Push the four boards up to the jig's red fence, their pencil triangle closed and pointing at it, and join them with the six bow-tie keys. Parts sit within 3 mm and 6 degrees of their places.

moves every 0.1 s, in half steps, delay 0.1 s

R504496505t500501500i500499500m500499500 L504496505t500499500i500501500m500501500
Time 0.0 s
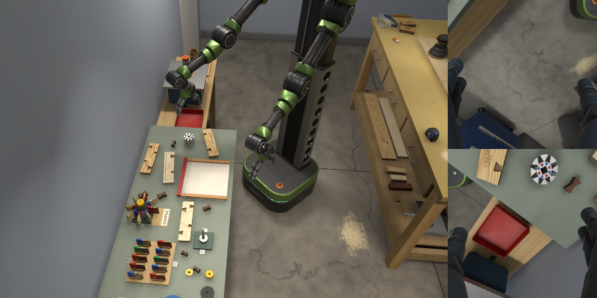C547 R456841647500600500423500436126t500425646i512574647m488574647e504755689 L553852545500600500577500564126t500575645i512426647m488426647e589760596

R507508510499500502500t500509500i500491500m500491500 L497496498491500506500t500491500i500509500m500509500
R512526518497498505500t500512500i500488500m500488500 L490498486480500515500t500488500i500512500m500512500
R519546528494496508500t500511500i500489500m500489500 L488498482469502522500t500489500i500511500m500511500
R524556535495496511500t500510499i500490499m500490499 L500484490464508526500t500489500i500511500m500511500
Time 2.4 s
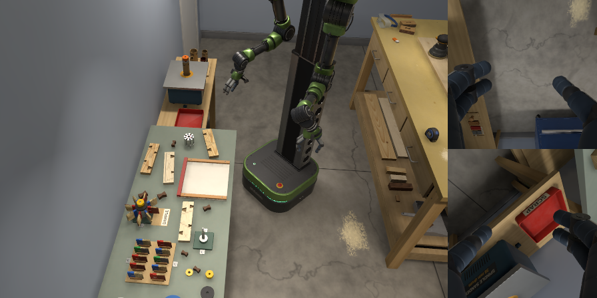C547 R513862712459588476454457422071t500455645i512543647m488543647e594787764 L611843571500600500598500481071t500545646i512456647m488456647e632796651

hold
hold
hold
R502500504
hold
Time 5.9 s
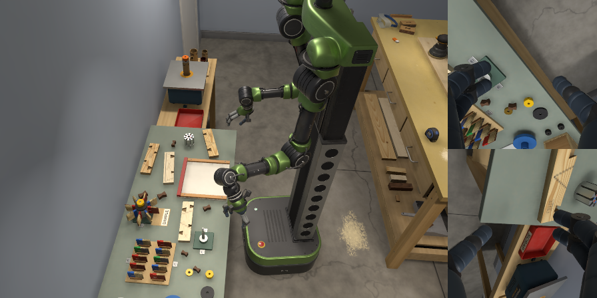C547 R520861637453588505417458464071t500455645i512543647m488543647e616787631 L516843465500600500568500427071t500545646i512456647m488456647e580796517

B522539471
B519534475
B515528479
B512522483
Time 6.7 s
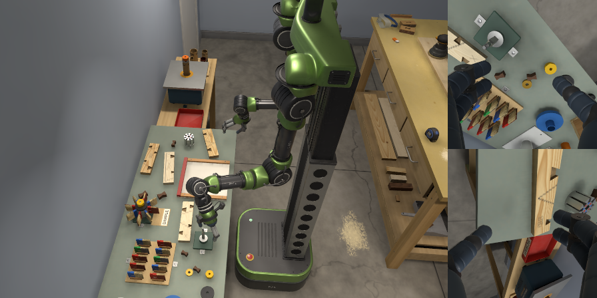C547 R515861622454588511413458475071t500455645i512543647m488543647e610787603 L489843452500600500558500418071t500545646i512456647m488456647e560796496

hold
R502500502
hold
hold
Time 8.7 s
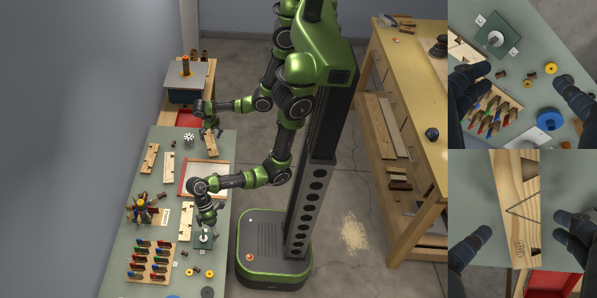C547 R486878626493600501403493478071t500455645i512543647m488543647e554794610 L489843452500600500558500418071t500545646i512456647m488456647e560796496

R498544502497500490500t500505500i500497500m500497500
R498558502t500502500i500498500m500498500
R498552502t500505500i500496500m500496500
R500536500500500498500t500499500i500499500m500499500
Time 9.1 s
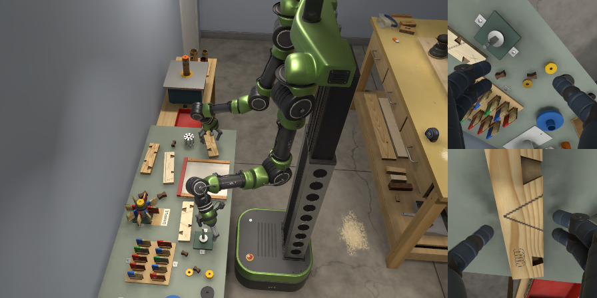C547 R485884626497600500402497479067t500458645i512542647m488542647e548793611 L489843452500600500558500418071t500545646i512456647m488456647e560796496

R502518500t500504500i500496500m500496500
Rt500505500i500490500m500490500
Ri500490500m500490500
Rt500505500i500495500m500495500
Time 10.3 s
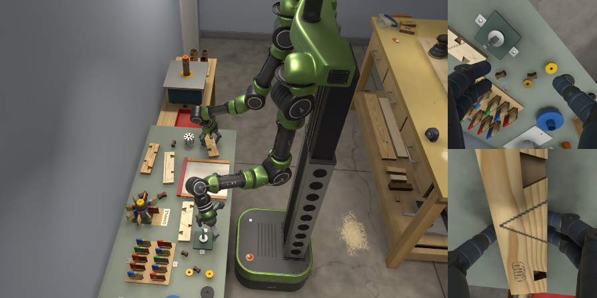C547 R485889626498600499402498479049t500466645i512532647m488532646e544792611 L489843452500600500558500418071t500545646i512456647m488456647e560796496

hold
hold
hold
R502496502
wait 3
R502468500501500508500 L489506520496488513500
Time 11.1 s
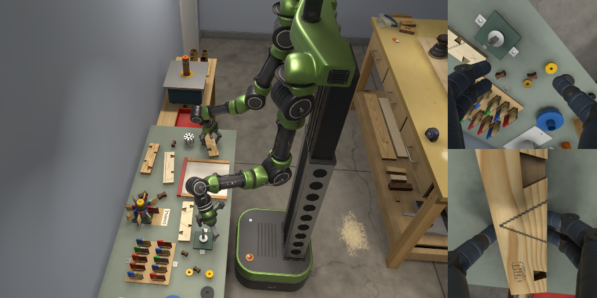C547 R485889626498600499402498479049t500466645i512532647m488532647e545792611 L489843452500600500558500418071t500545646i512456647m488456647e560796496

R501434496504496514500 L476514544492472525500
R499404482505478520500 L458524573490454542500
R495396464507454517500 L444528591495442551500
R487420441507428505500 L434534604507436549500
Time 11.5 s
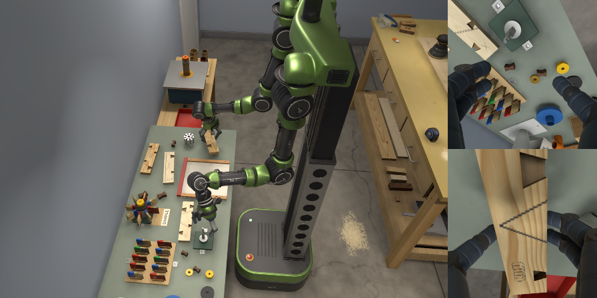C547 R485878625490600501405491472049t500465645i512532647m488532647e553794610 L483846460484599494571507430071t500545646i512456647m488456647e563796497

R479454426507408493500 L427536610518432544500
R474484417506398483500 L423544610531434530500
R472494415503394479500 L422550606535436517500
R474498415504394483500 L433568595535444503500
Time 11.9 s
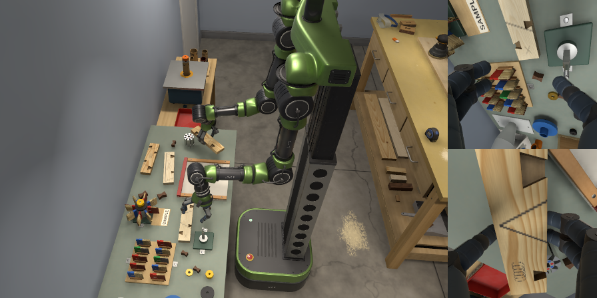C547 R481870612494600500433496426049t500466645i512532647m488532647e557795606 L470853479463593493588532465071t500545646i512456647m488456647e562796497

R476498415503392492500 L445584579529452490500
R480498414502392498500 L463596554520468473500
R479498412500392500500 L476594532512480458500
R479498412498392500500 L488578514507492450500
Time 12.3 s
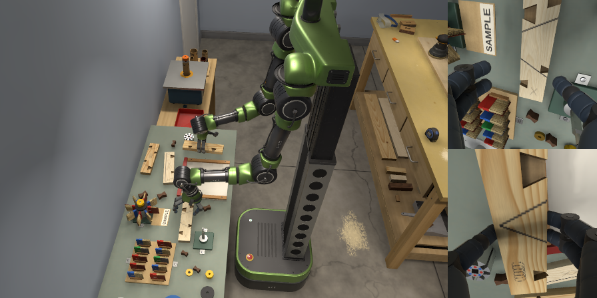C547 R476870597500600500493500400049t500466645i512532647m488532647e556795603 L461868492473596498596527495071t500545646i512456647m488456647e547795497

R477500412498392498500 L493556505506498455500
R476498415498392498500 L498530500504500469500
R476498415498392500500 L502512500
R478498414498390500500
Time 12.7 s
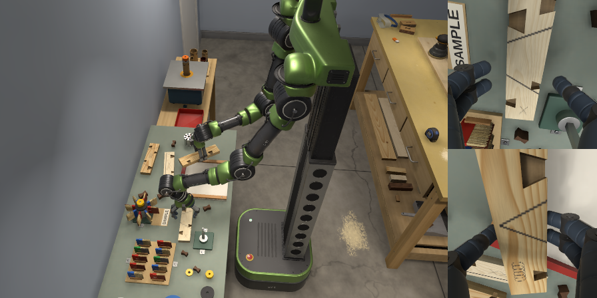C547 R472870581502600500556499417049t500466645i512532647m488532647e558795602 L460878493497600500600503497071t500545646i512456647m488456647e524788496

R480500414498392500500
R480512418496394501500
R479528424496404501500
R484546446496430501500
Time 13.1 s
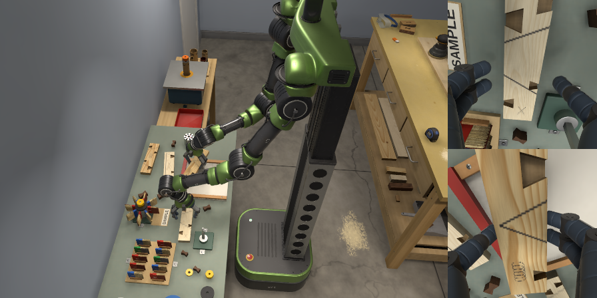C547 R468871566502600501595498468049t500466645i512532647m488532647e558795600 L460878493498600500600502497071t500545646i512456647m488456647e523787496

R490554469496460501500
R497542490
R502520498498496500500
hold
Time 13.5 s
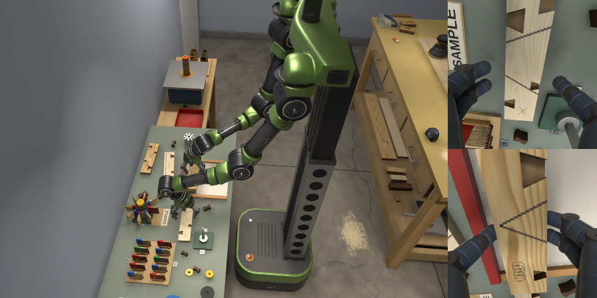C547 R466880560502600500600498493049t500466645i512532647m488532647e554794598 L460878493498600500600502497071t500545646i512456647m488456647e523787496

R504498501
hold
hold
hold
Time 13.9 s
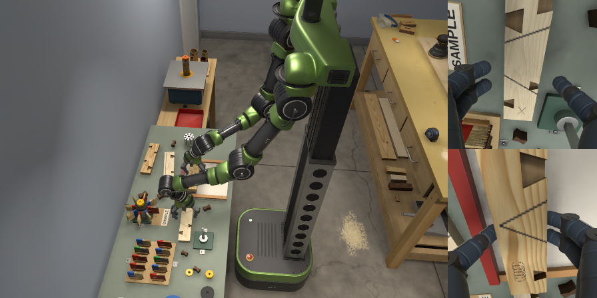C547 R466880560502600500600498493049t500466645i512532647m488532647e554794598 L460878493498600500600502497071t500545646i512456647m488456647e523787496

hold
R500500502
L504496501
hold
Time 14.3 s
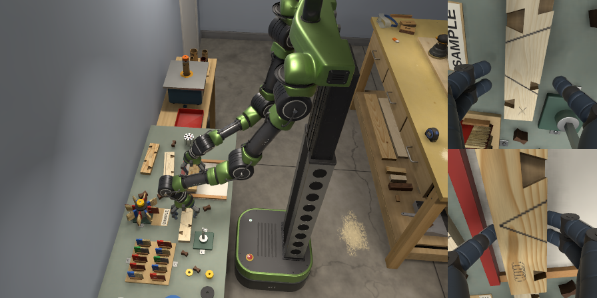C547 R466880561502600500600498493049t500466645i512532647m488532647e554794598 L460878493498600500600502497071t500545646i512456647m488456647e523787496

hold
hold
R502506502504500499500
R503514504508500501500
R505520503510500501500
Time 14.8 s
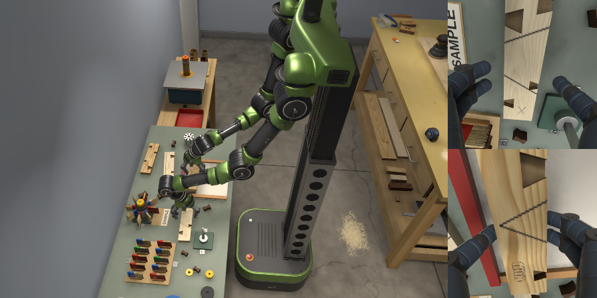C547 R466880561502600500600498493049t500466645i512532647m488532647e554794598 L460878493498600500600502497071t500545646i512456647m488456647e523787496

R502520500
R501514496
R501508492
R503506493496498501500
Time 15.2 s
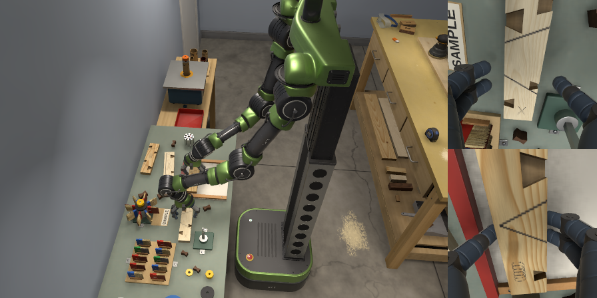C547 R466884561502600505600498493049t500466645i512532647m488532647e551793596 L460878493498600500600502497071t500545646i512456647m488456647e523787496

R502508498494498501500
R502508500492498501500
R502508502494498501500t500514497i500488498m500488498
R502504500496498501500t500505499i500496499m500496499
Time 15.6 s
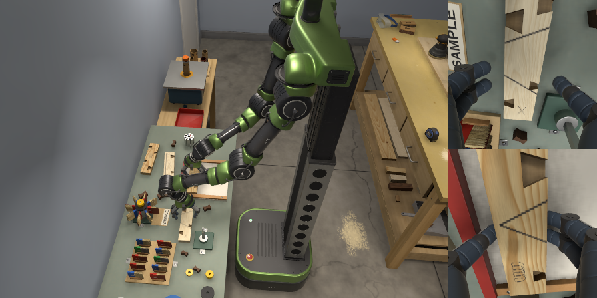C547 R466886560502600502600498494049t500465645i512532647m488532647e551793596 L460878493498600500600502497071t500545646i512456647m488456647e523787496

Rt500499500i500501500m500501500
Rt500498500i500502500m500502500
Rt500497500i500503500m500503500
Rt500496500i500504500m500504500
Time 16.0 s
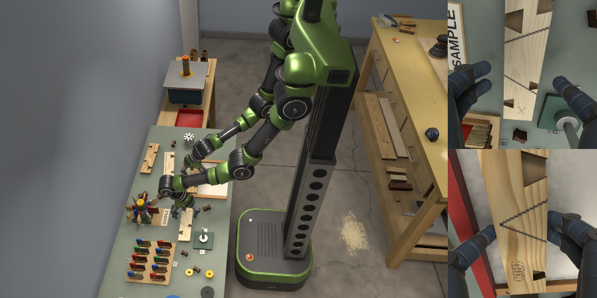C547 R466886560502600501600498494054t500463645i512534647m488534647e551793597 L460878493498600500600502497071t500545646i512456647m488456647e523787496

Rt500496500i500505500m500505500
Rt500498500
hold
hold
hold
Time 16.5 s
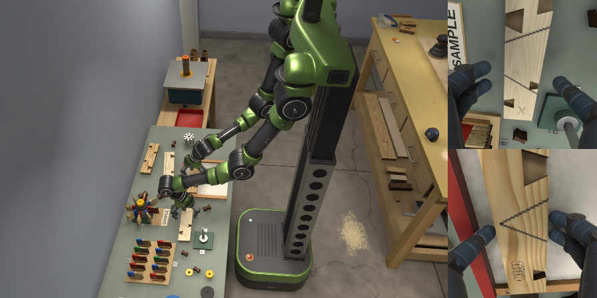C547 R466886560502600501600498494062t500460645i512539647m488539647e551793596 L460878493498600500600502497071t500545646i512456647m488456647e523787496

hold
R508492511501502520500
R511484519501502538500
R511480521501502548500
R498480516500502544500
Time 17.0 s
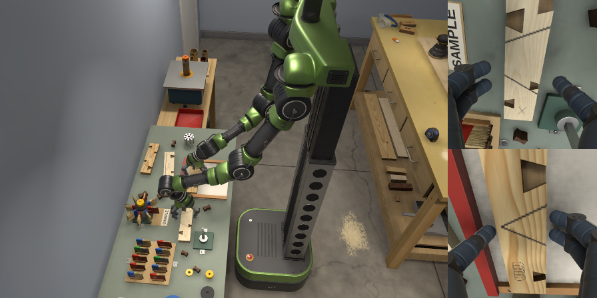C547 R466885562488599501599512493062t500460645i512539647m488539647e556794599 L460878493498600500600502497071t500545646i512456647m488456647e523787496

R480486513500502528500
R463494507
R460498500501500504500
R467500495
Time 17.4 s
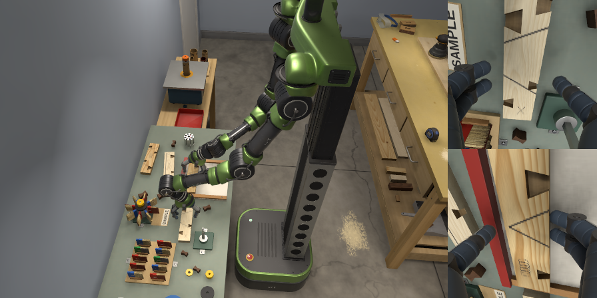C547 R462883564473596502596527493062t500460645i512539647m488540647e561795602 L460878493498600500600502497071t500545646i512456647m488456647e523787496

Rm500499500
hold
R510496499i500498500 L504498501
R520498499
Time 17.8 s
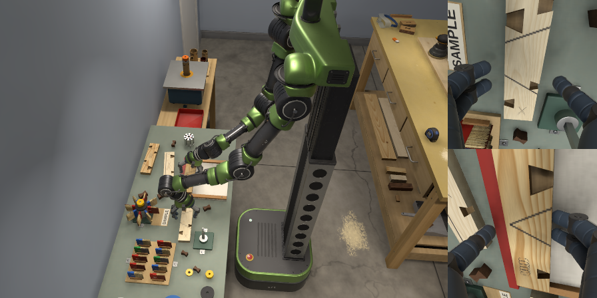C547 R459883563472596502596528493064t500460645i512541647m488541647e558795600 L460878493498600500600502497071t500545646i512456647m488456647e523787496

Rm500498500
R512500500
hold
hold
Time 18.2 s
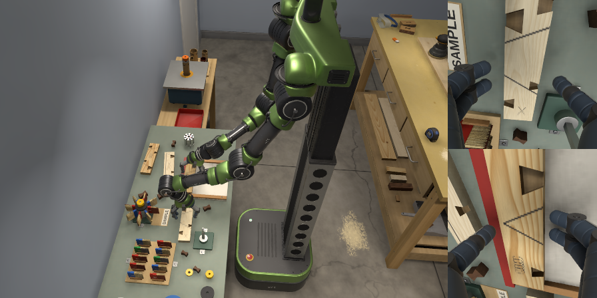C547 R461883563472596502596528493062t500460645i512539647m488539647e560795601 L460878493498600500600502497071t500545646i512456647m488456647e523787496

hold
hold
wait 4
R504498499 L502524502t500498500i500502500m500502500
L504548501t500492499i500506499m500506499
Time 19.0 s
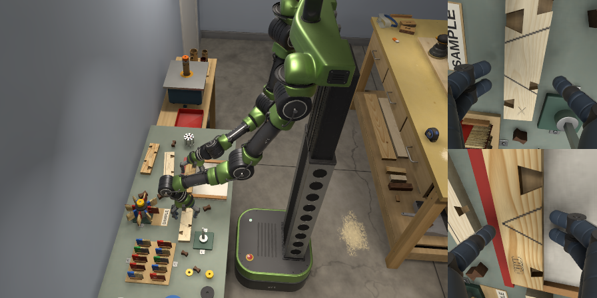C547 R461883563472596502596528493062t500460645i512539647m488539647e560795601 L460878493498600500600502497071t500545646i512456647m488456647e523787496

L504560501t500497500i500503500m500503500
L502554500t500490499i500508499m500508499
L502534500t500503500i500498500m500498500
L502516500t500496500i500504500m500504500
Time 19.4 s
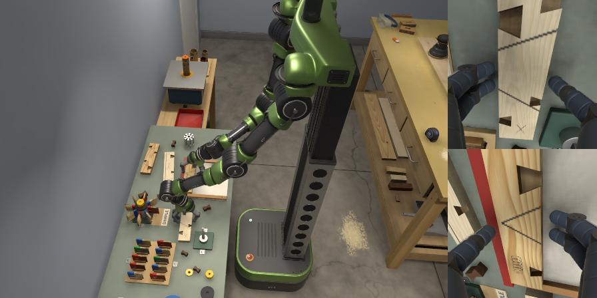C547 R462883563472596502596528493062t500460645i512539647m488539647e560795601 L460888493498600500600502497059t500538645i512462646m488462646e516783496

Lt500495500i500505500m500505500
R502498502 Lt500495500i500505500m500505500
Lt500495500i500505500m500505500
Lt500499500i500501500m500501500
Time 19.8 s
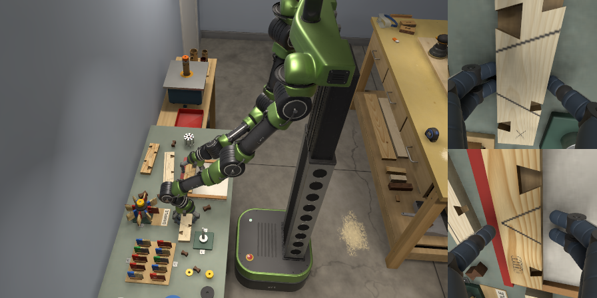C547 R462883563472596502596528493062t500460645i512539647m488539647e560795601 L460889493498600500600502497053t500535645i512465646m488465646e514782496

Lt500493499i500505500m500505500
Lt500485497i500511498m500511498
Lt500480495i500515497m500515497
hold
L502498502t500481495i500515497m500515497
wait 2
R502472502 Li500516497
R502442502 L502494502
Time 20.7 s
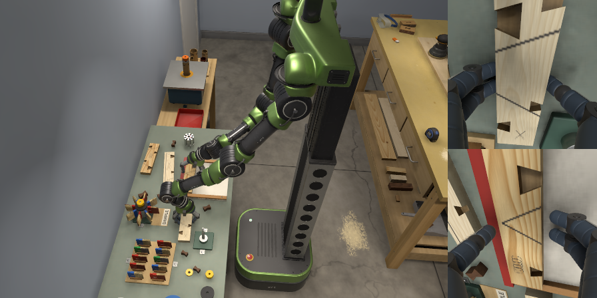C547 R462883563472596502596528493062t500460645i512539647m488539647e560795601 L460889493498600500600502497049t500533645i512466646m488466646e514782496

R502404500 L502468502
R502380502 L505442509
R503366510500502498500 L519430546501502506500
R504366526499504496500 L531440589501502510500
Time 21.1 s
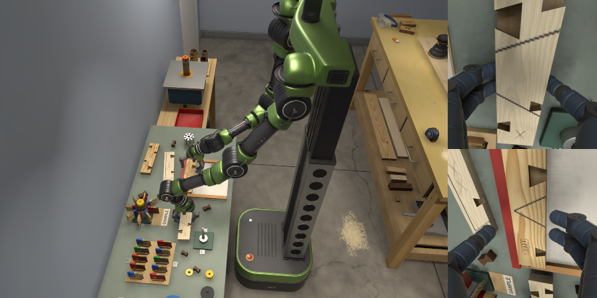C547 R461869563472596502596528493062t500460645i512539647m488539647e565796604 L460885494498600500600502497049t500533645i512466646m488466646e518785496

R504386558496512488500 L542462625501502510500
R507412592495520482500 L544480639501502506500
R505448619493528477500 L545494645502504500500
R505474631494530473500 L543498645
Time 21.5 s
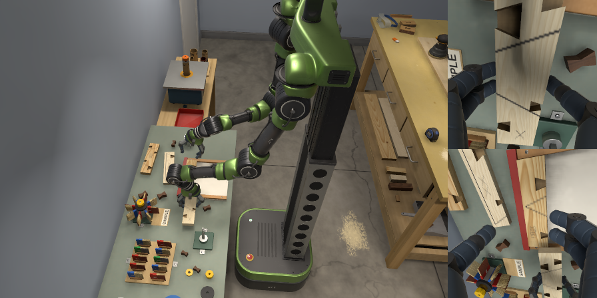C547 R462848571478597502597522486062t500460645i512539647m488539647e569796607 L466877512493600501600507496049t500533645i512466646m488466646e533791501

R507494632494530473500 L543500645501504494500
R507502622497528476500 L543500645499502492500
R508510596499524482500 L543500641499502492500
R506514568500518486500 L541502631499502494500
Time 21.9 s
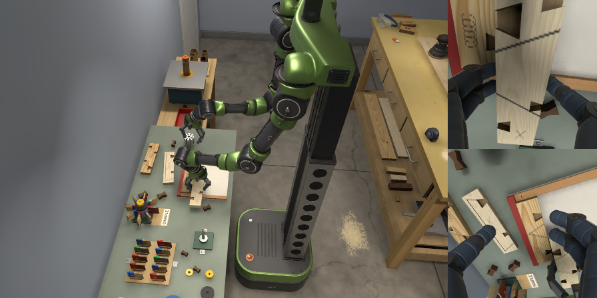C547 R463846594494600500595506469062t500460645i512539647m488539647e568796607 L473877537495600500600505494049t500533645i512466646m488466646e534791509

R503512538 L533510604
L523514576
L514512540
hold
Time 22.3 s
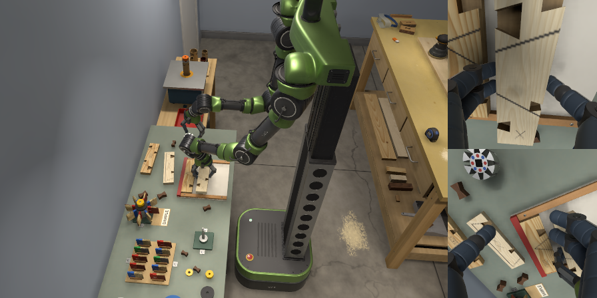C547 R464848603500600499592500461062t500460645i512539647m488539647e566796607 L479879557498600499600502493049t500533645i512466646m488466646e530788517

hold
hold
hold
hold
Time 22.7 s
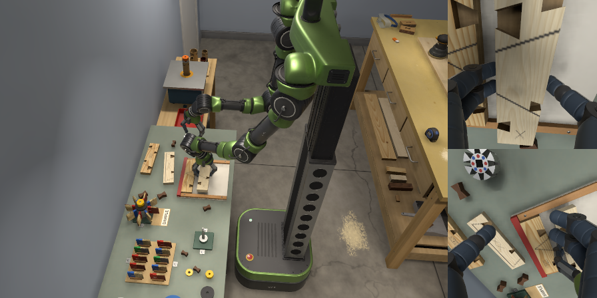C547 R464848603500600500592500461062t500460645i512539647m488539647e566796607 L480880559498600500600502493049t500533645i512466646m488466646e530787519

hold
L500508502506502501500
L501516504510500503500
L501522504510500503500
L502520500506500501500
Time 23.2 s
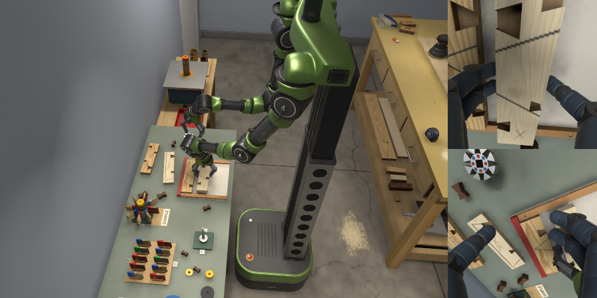C547 R464848603500600500592500461062t500460645i512539647m488539647e566796607 L480881560498600503600502493049t500533645i512466646m488466646e530787518

L501514494
L501508490500500500500
L501506492496498501500
L503508495494498501500
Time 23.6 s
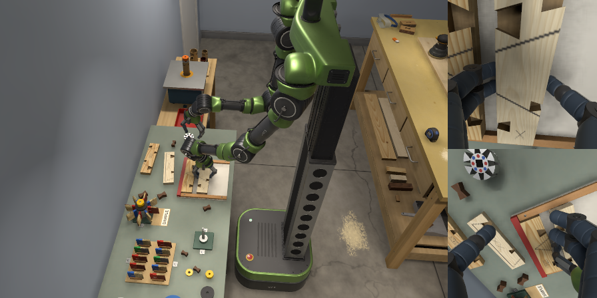C547 R464848603500600500592500461062t500460645i512539647m488539647e566796607 L480884560497600505600503493049t500533645i512466646m488466646e529787518

L504508499492496501500
L502508500t500486497i500512498m500512498
L502504500496498501500t500495499i500504499m500504499
Lt500501500i500499500m500499500
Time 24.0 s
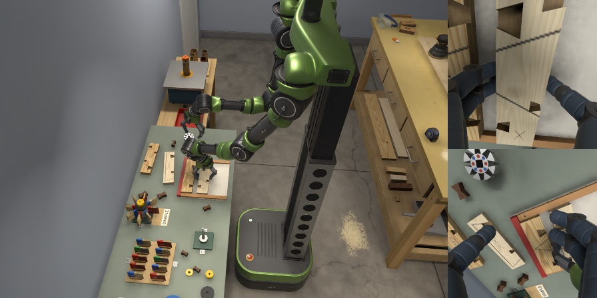C547 R464848603500600500592500461062t500460645i512539647m488539647e566796607 L480886559497600501600503494049t500533645i512466646m488466646e527786520

Lt500502500i500498500m500498500
Lt500503500i500497500m500497500
Lt500504500i500496500m500496500
Lt500504500
Lt500504500i500498500m500498500
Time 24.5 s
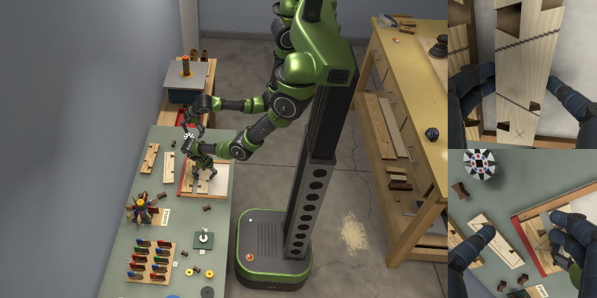C547 R464848603500600500592500461062t500460645i512539647m488539647e566796607 L480886559497600501600503494055t500535645i512463646m488463646e527785520

Lt500504500
hold
hold
Lt500502501
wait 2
L505492507501500518500i500498500
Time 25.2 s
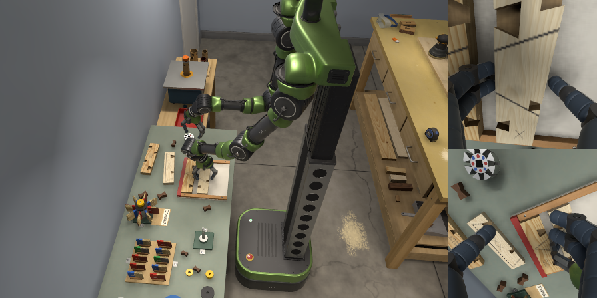C547 R464848603500600500592500461062t500460645i512539647m488539647e566796607 L480886559497600501600503494061t500539645i512462646m488461646e527785520

L510486515501502534500
L507480519502504542500i500499500
L494482517503504536500t500499500
L475488512503502524500t500499500i500501500
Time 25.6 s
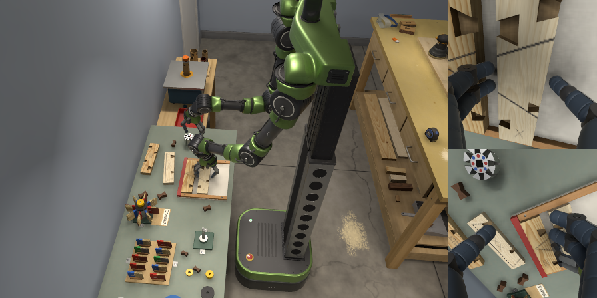C547 R464848603500600500592500461062t500460645i512539647m488539647e566796607 L480884562479598501598521493063t500541645i512461646m488461646e537790516

L462494505
R500500500 L462498499501500504500
L469498494
L483498494
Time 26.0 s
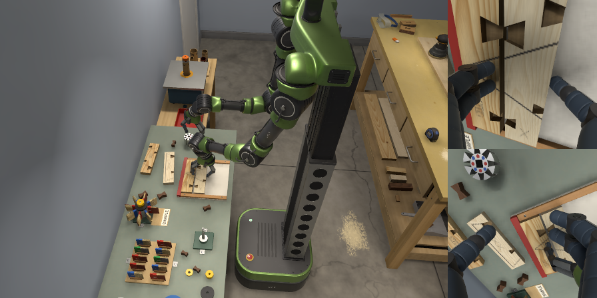C547 R464848603500600500592500461062t500460645i512539647m488539647e566796607 L474883563472596502596528493062t500540645i512461646m488461646e537790516

hold
L510498497
L520498497t500497500
L520500497
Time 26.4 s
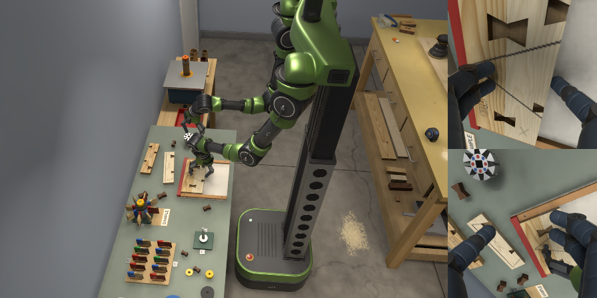C547 R464848603500600500592500461062t500460645i512539647m488539647e566796607 L473883562472596502596528493063t500541645i512461646m488461646e536790516

Lt500499500
hold
Lt500501500
hold
hold
